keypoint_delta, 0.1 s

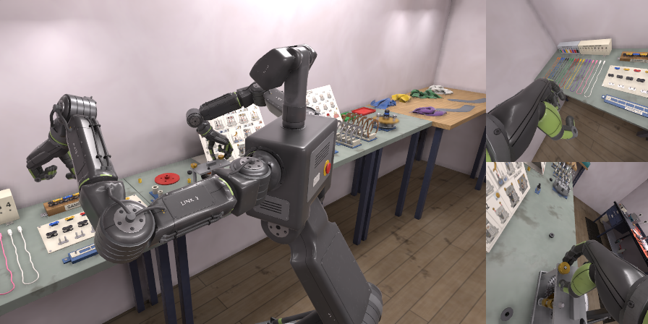R -107 616 1393, 0 100 1, 95 0 32, 37, tips 11 22 123, 23 74 125, 7 75 126, -10 42 58, -22 41 53. L -457 394 751, 0 98 18, 100 0 0, 23, tips 17 -20 107, 16 -73 108, 6 -44 74, -10 -40 66, -22 -39 60. Base. Camera 769, 0 42 91, 100 1 0

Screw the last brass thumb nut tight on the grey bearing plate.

R501500499494500499502500502t503499501i501500500m499499500r500498506l501498505 L501500500503499499494499499t500500500i500500500m500500500l501500499 B500500500
